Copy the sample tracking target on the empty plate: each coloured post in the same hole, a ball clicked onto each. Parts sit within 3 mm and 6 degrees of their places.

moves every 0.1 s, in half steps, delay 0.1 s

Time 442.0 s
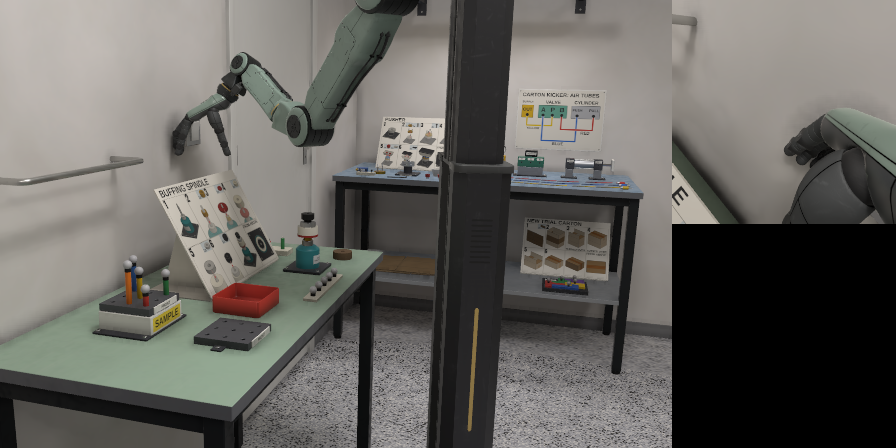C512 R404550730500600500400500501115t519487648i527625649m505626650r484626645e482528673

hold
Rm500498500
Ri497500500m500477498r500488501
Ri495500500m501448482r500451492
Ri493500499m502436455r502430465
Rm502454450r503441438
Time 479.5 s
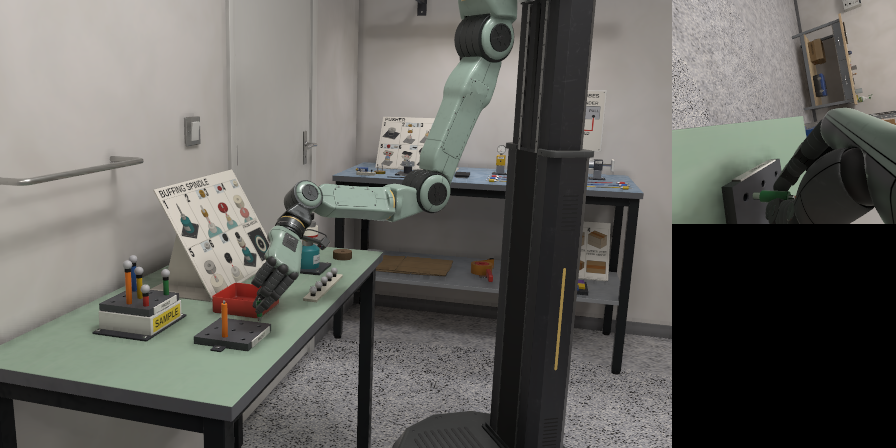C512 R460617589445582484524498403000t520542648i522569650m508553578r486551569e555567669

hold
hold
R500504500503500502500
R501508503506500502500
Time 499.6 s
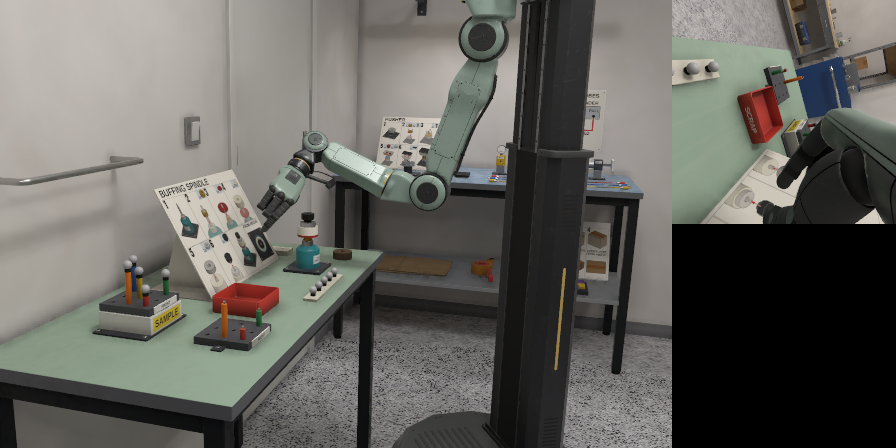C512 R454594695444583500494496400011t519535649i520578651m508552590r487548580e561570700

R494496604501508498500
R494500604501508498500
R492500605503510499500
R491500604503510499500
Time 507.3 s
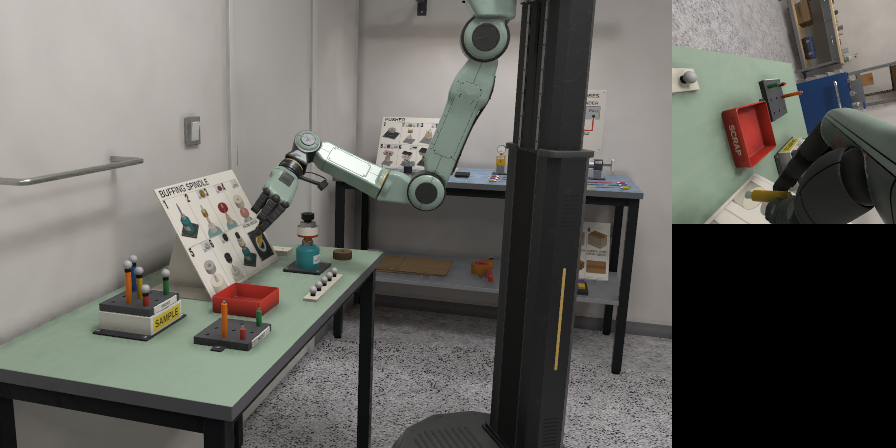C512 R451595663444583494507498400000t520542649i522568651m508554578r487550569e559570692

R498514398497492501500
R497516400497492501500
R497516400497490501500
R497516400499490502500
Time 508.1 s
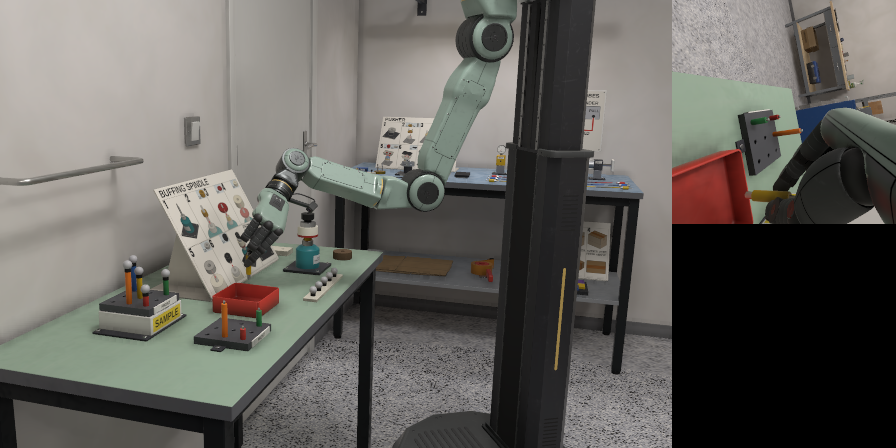C512 R450602617445582486520497402000t520542649i522568651m508554578r487550569e553568679

R494520400497490501500
R495520398497490501500
R496520401499488502500
R495522406500488500500
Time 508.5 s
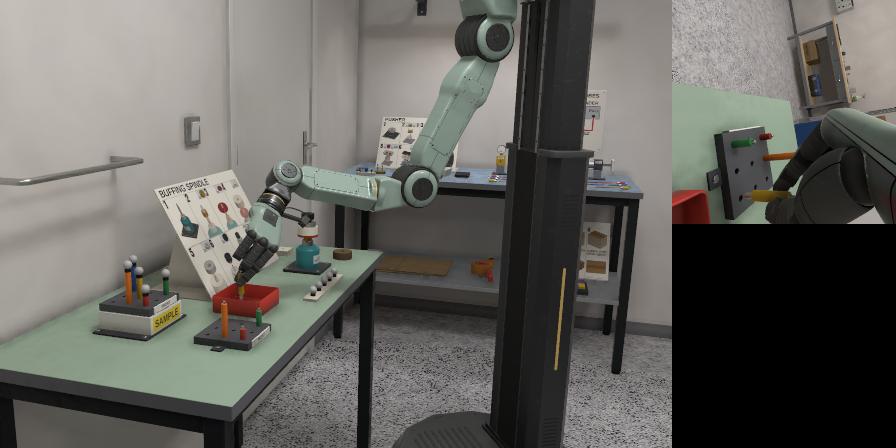C512 R449607598446582482527496404000t520542649i522568651m508554578r487550569e546563670

R495524413498490499500
R496530437497492501500
R498532467
R499520490
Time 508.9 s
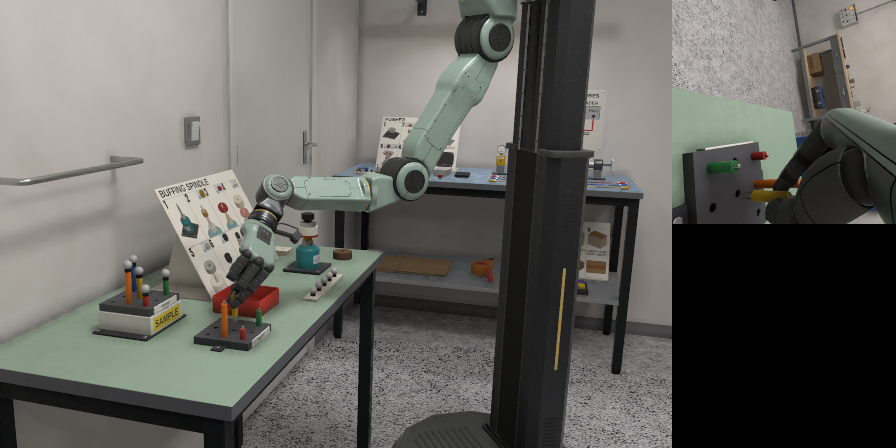C512 R448613583448582478532496405000t520542649i522568651m508554578r487550569e540558663

R498504499
hold
hold
hold
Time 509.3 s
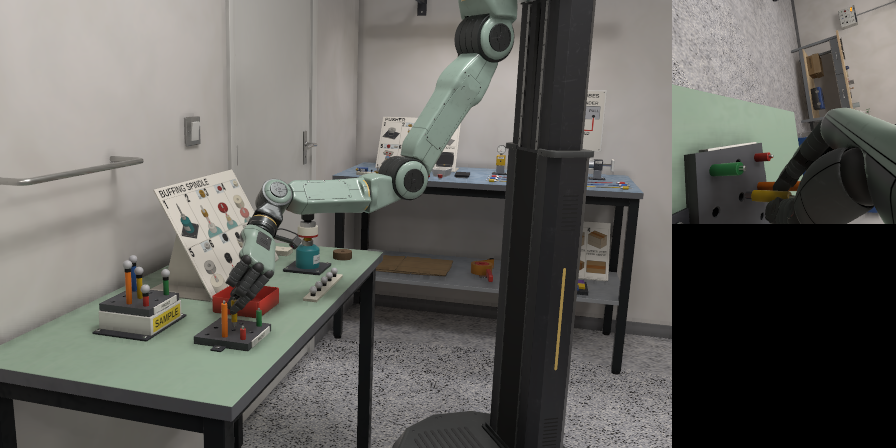C512 R448614583447582478532495406000t520542649i522568651m508554578r487550569e540558663

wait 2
R498500499
hold
R500500500
hold
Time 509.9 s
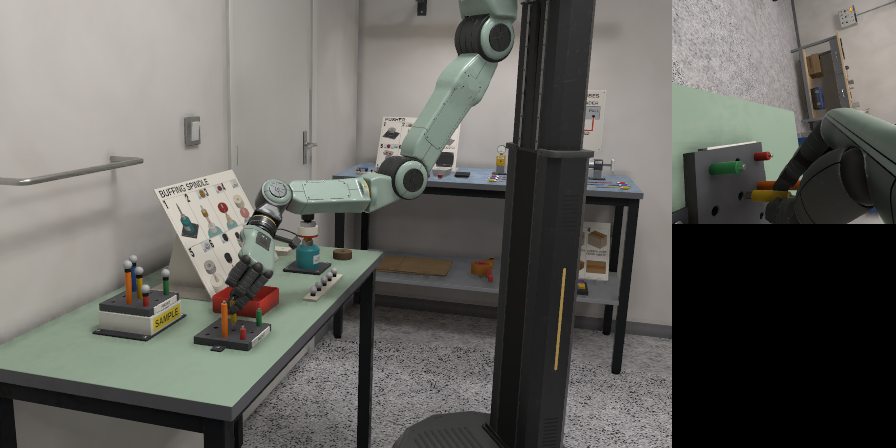C512 R448614583447582478532495406000t520542649i522568651m508554578r487550569e540558663

hold
R500502500503500499500
R500506500506500502500
R500508500
R502510501
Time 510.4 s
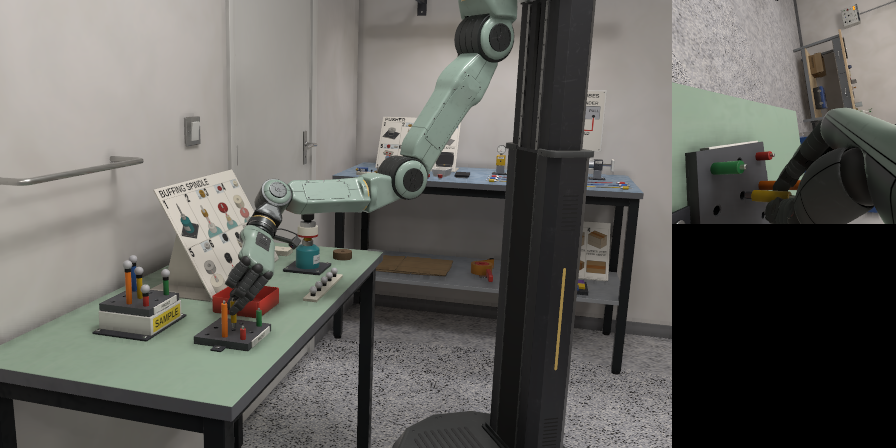C512 R448615583447582480533498405000t520542649i522568651m508554578r487550569e540558662

R502510501
R500508500
R500504500
hold
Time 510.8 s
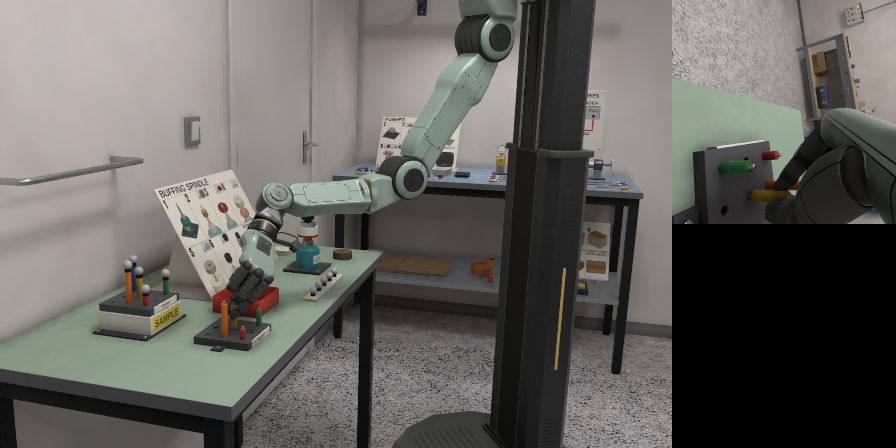C512 R448617583447582480532498405000t520542649i522568651m508554578r487550569e540558662

hold
hold
R500506500
R500512500t501506498i501494498
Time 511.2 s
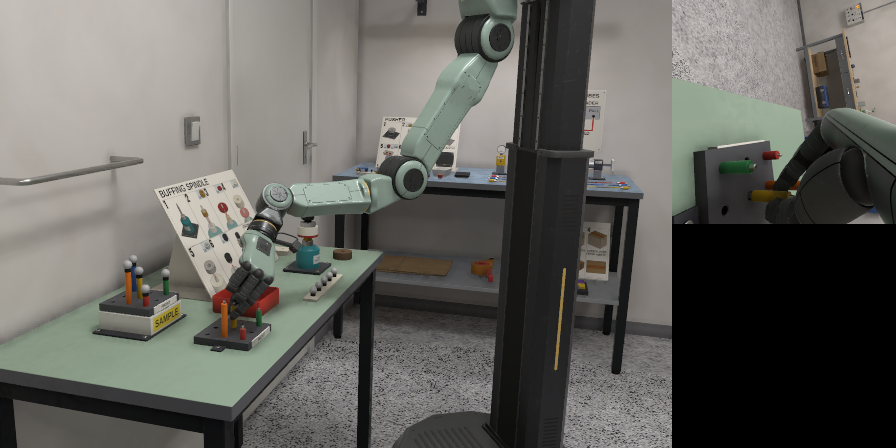C512 R448617583447582480532498405000t520542649i522568651m508554578r487550569e540558662

Rt500502499i500498499
Rt500499500i500501500
hold
Rt500499500i500501500
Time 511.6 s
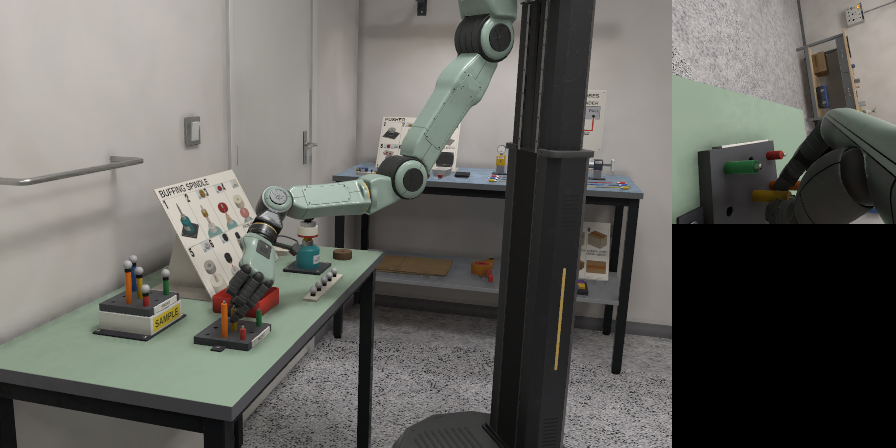C512 R448619583447582480533498405002t519541649i521569651m508554578r487550569e539558662

Rt500499500i500501500
Rt500497500i499503500
Rt500494500i499507500m500500502r500499503
Rt500496500i499506500m500499506r500499506
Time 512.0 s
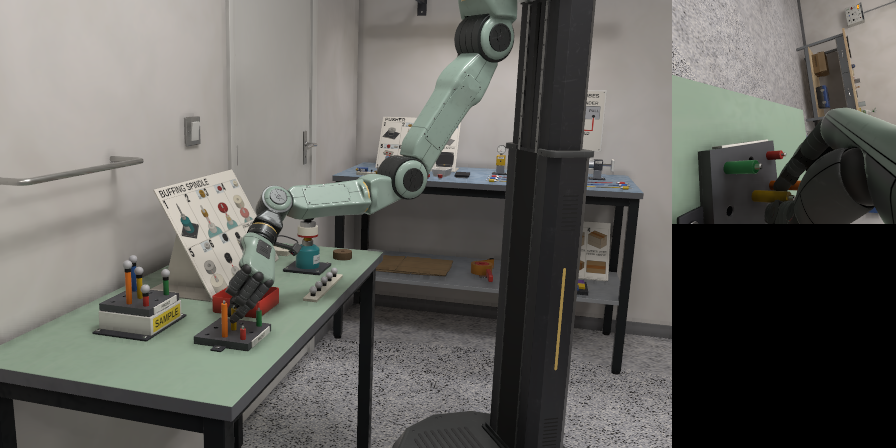C512 R448618583447582480532498405005t519538649i521571651m508554578r487550569e539558662

Rt501499500i500503500m500500505r500499507
Rt500501500m500499508r500499506
Rm500499505r500499504
Rm500499504r500499503
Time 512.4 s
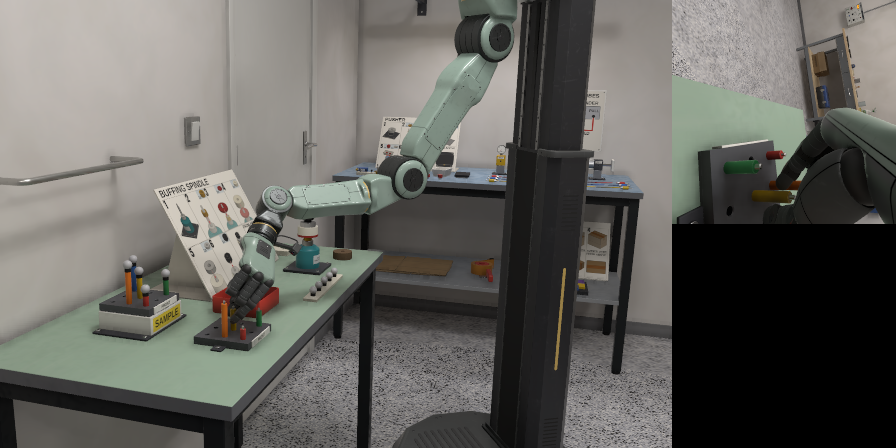C512 R448618583447582480532498405009t519536649i521576651m508552586r487549577e539558662

Ri500500499m499500502r500500502
hold
Rt500501500
hold
R500498500t500499499i499502500
R500482500t500498499
R501464506t500498500
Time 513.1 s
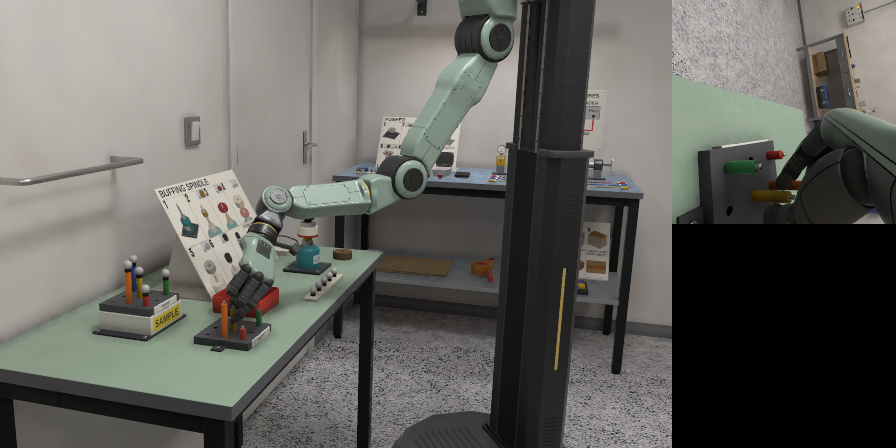C512 R448617583447582480533498405009t519536648i521576650m508552590r487548580e540558662

R505460525500502500500
R508462549500506500500i500501500
R512464573500510500500
R515464589500514500500
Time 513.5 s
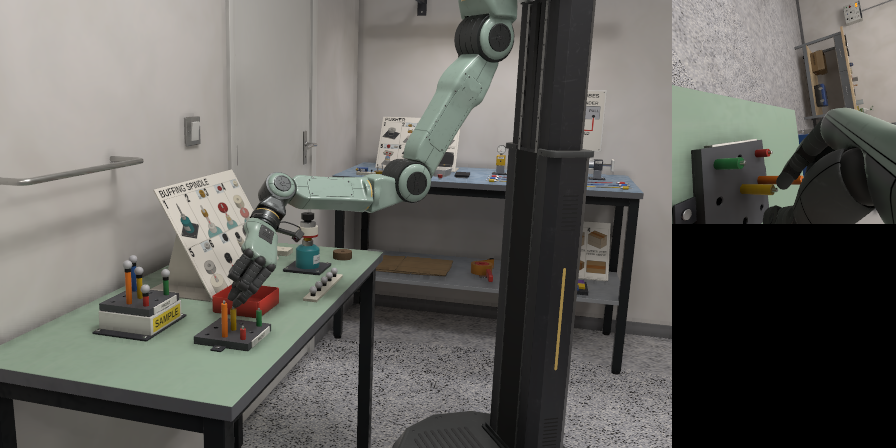C512 R449608593446582482529498404011t519535649i521577650m508552590r487548580e546563668

R515466596501514498500
R512470597501514498500
R512472597501514498500
R512472597503512499500
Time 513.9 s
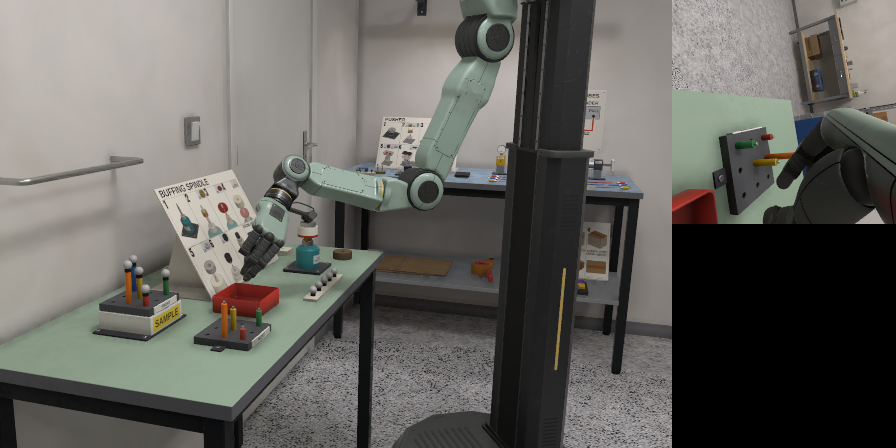C512 R453602612445582487520498402011t519535649i521577650m508552590r487548580e555568677

R511474599502512501500
R510476600500514500500
R507478601501514498500
R507478601503512499500
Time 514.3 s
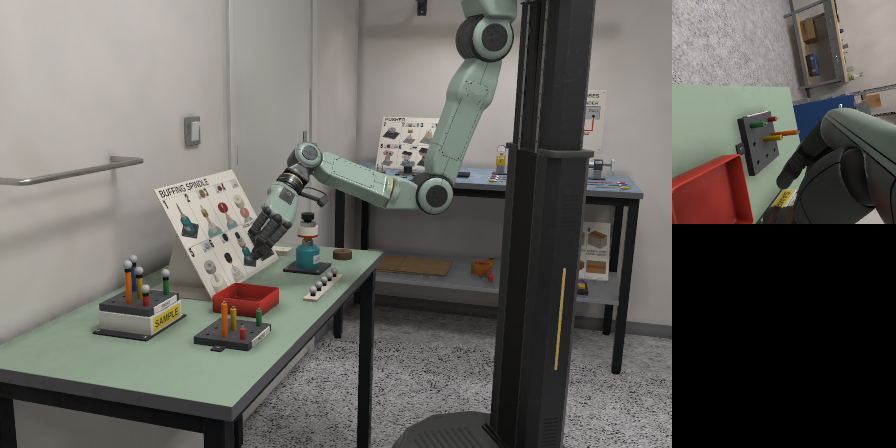C512 R455596634443582492510498401011t519535649i521577650m508552590r487548580e562571684

R506482600503512499500
R505484602501512498500
R504484603501512498500
R504486603503512499500
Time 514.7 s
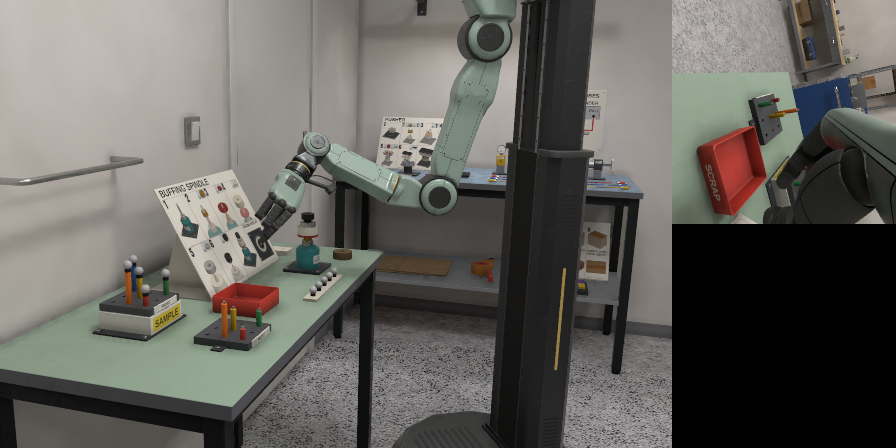C512 R457591659443582498501498400011t519535649i521577650m508552590r487548580e565572689

R504490603503512499500
R504492603501512498500
R501492604501514498500
R501494604502514501500
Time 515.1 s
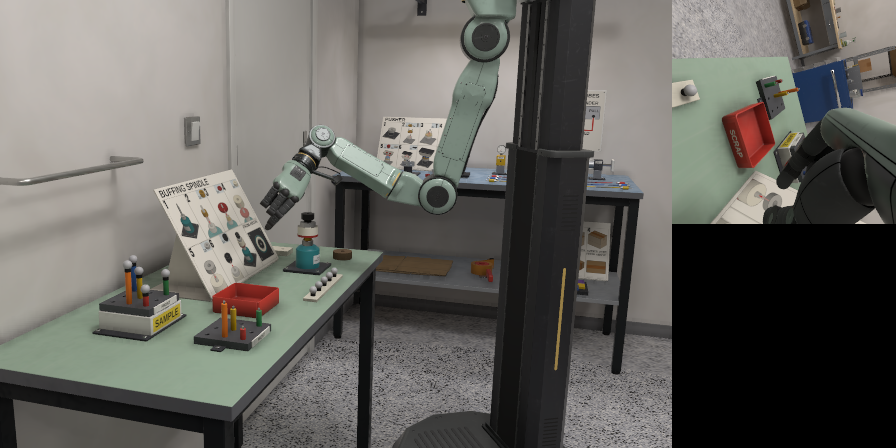C512 R458589682443582503491498400011t519535649i521577650m508552590r487548580e566572694

R501496604502512501500
R498498604501512498500
R498500604501512498500
R498502604501512498500
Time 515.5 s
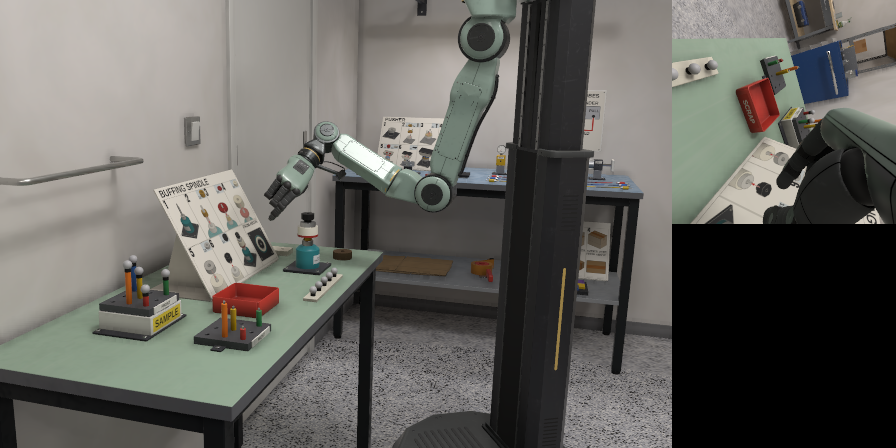C512 R458588702444582508484498401011t519535649i521577650m508552590r487548580e565571700

R498504604501510498500
R496506603503510499500
R495508602502512501500
R491510600500512500500
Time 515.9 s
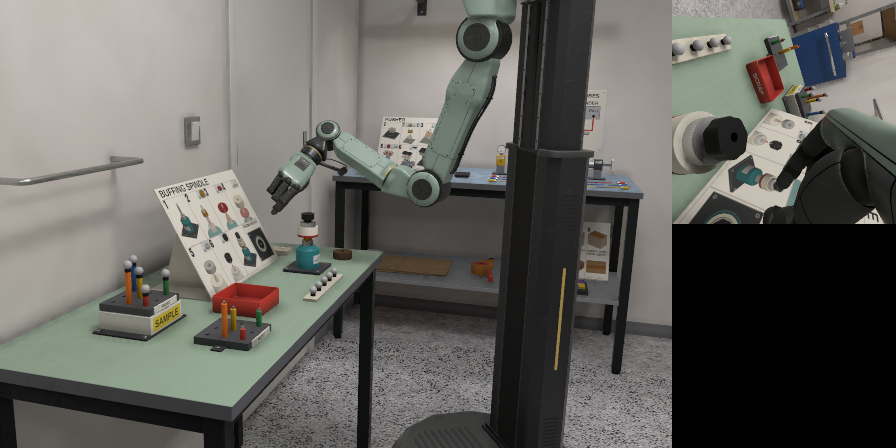C512 R458589725444582512476498403011t519535649i521577650m508552590r487548580e561569708

R487514599501512498500
R480518599503514499500
R470524593503516499500
R459530583503518499500
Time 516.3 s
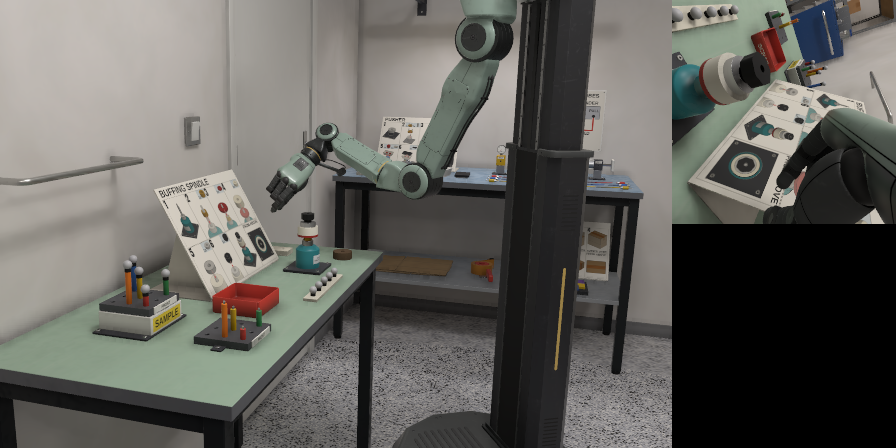C512 R454594750446583518466498406011t519535649i521577650m508552590r487548580e555565718

R443540568503520499500
R432546551503522499500
R436546532504520501500
R448540516503516502500
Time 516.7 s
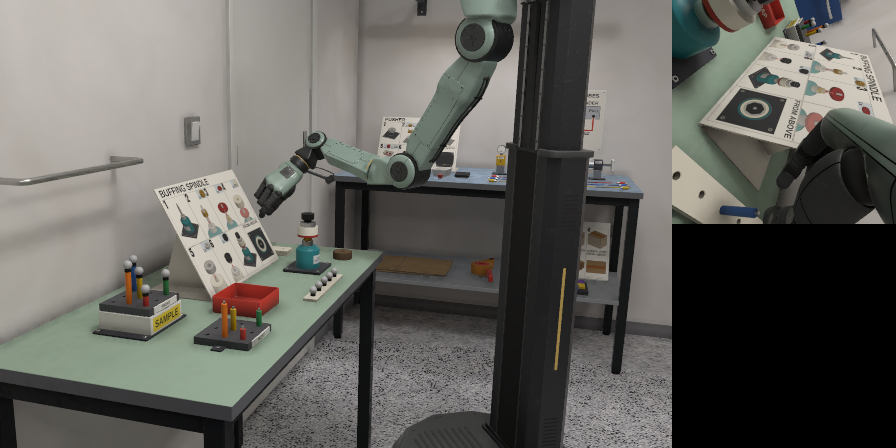C512 R440603763451583526452500412011t519535649i521577650m508552590r487548580e547559723

R472524506
hold
hold
hold
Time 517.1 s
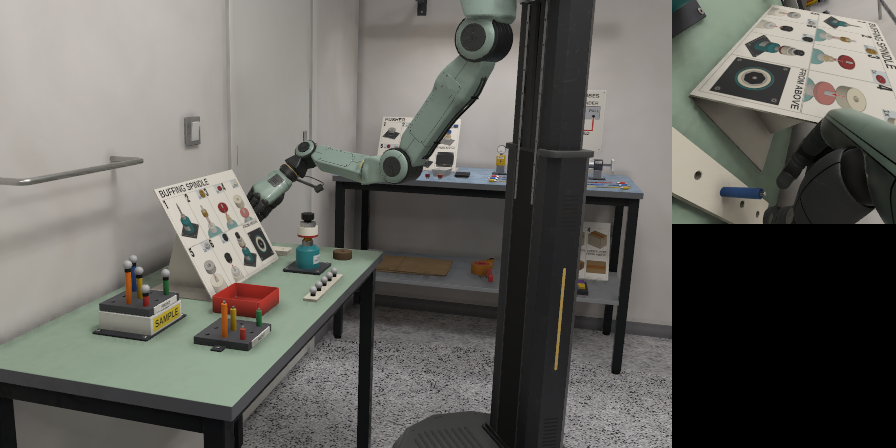C512 R437606764451582529449500414011t519535649i521577650m508552590r487548580e545558724

hold
hold
R499522497
R499542497
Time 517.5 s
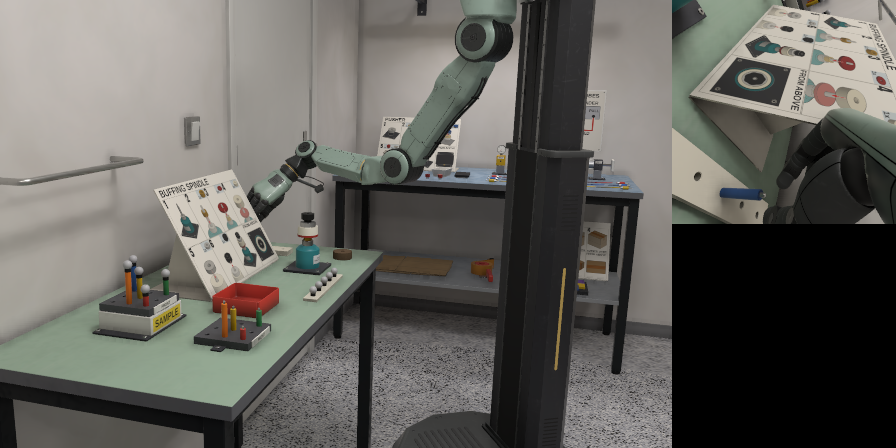C512 R437607764451582529449500414011t519535649i521577650m508552590r487548580e545558724

R498544499
R500532500
R501516498
hold
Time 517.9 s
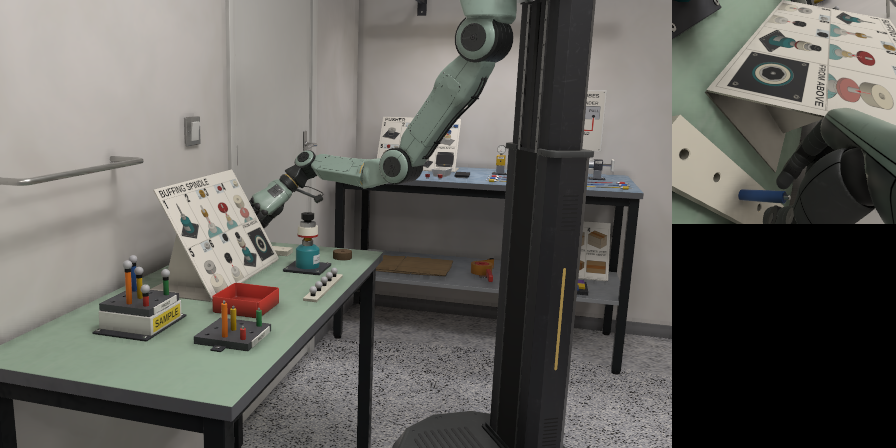C512 R437615764451582529449500414011t519535649i521577650m508552590r487548580e545558724

R500500500
Rt500503500
R500500500t500506500i500497501
hold
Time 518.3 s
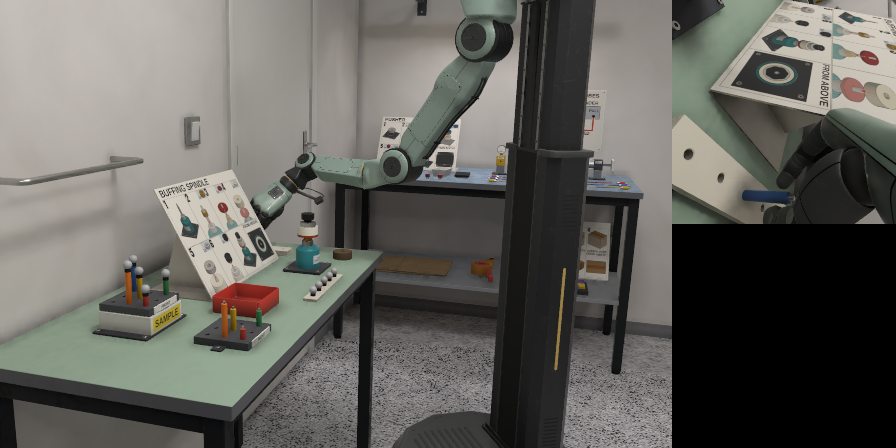C512 R437616764451582529449500414008t519537649i521577650m508552590r487548580e545558724

Rt500505500i500495500
Rt500505500i501493500
Rt500505500i501493500
Rt500505500i501494500
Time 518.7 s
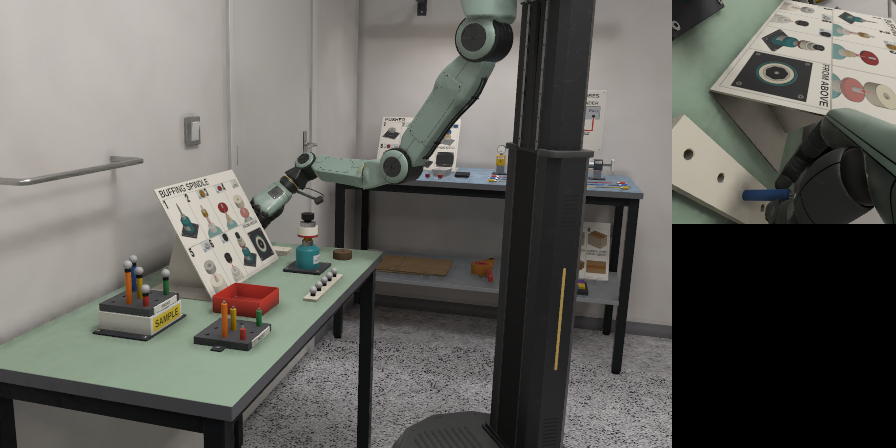C512 R437615764451582529449500414000t519543649i521571651m507552589r487548580e545558724

Rt500503499i500496499
Rt501506497i501493497m501500497r500500497
Rm501500496r500500496
Rt501509498i501492498
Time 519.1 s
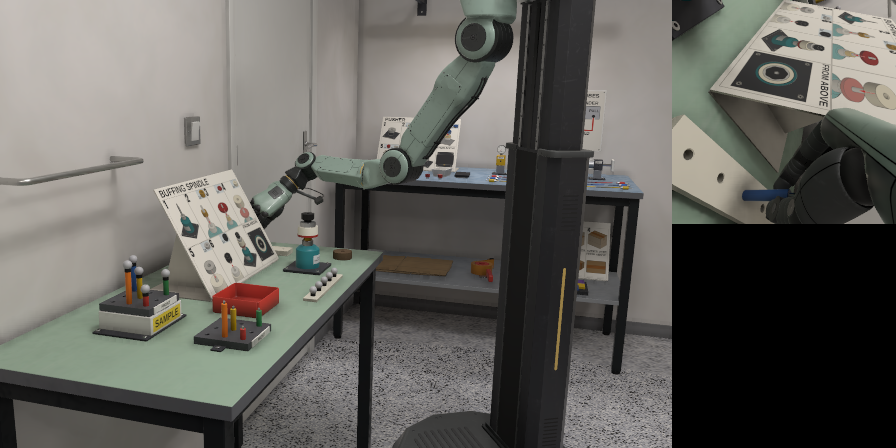C512 R437616764451582529449500414000t519543649i522569650m508552588r487549578e545558724

Rm500500496r500500497
Rm500500496r500500497
Ri501491498m500500496r500500497
Rm500500496r500501497
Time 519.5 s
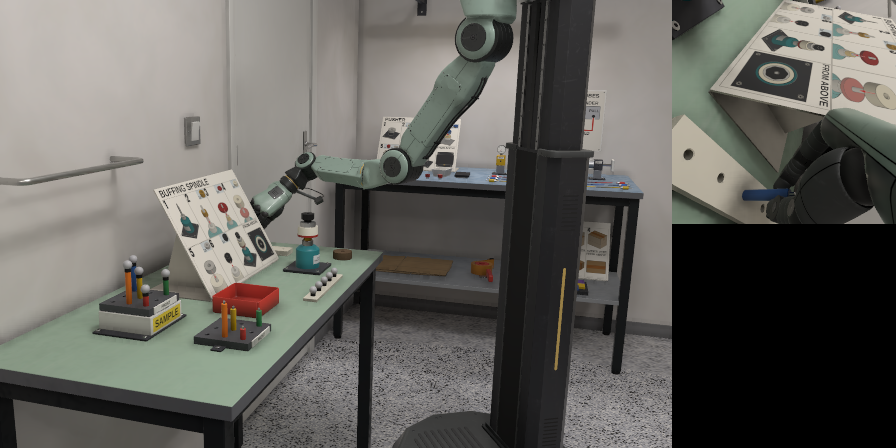C512 R437615764451582529449500414000t519544649i521569651m508552583r487549574e545558724

Ri502491497r500501497
Rm500501497
Rr500501498
R502500501
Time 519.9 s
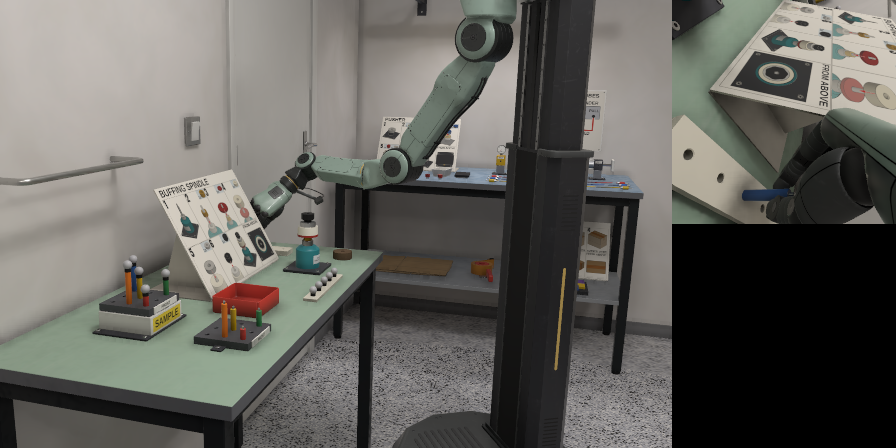C512 R437615764451582529449500414000t519544649i522569651m508553579r487550571e545558724

hold
hold
hold
R501492498
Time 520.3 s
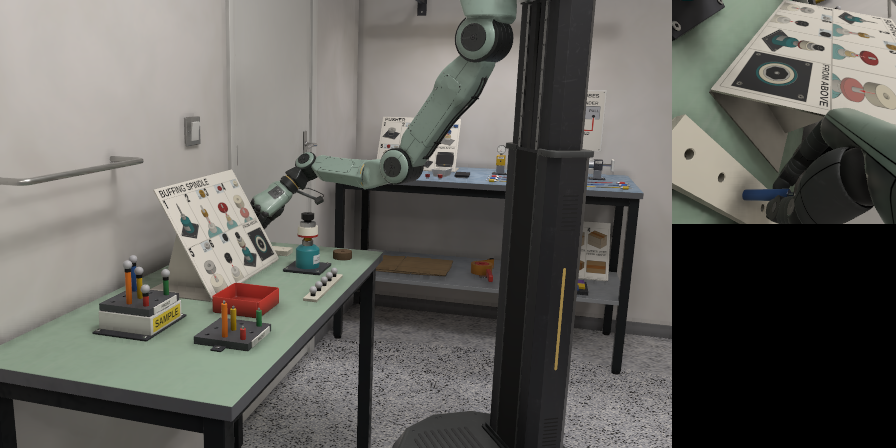C512 R437615764451582529449500414000t519544649i522569651m508553578r487550570e545558724

R501482498
R504470501
R513462499500496500500
R537454488498488499500
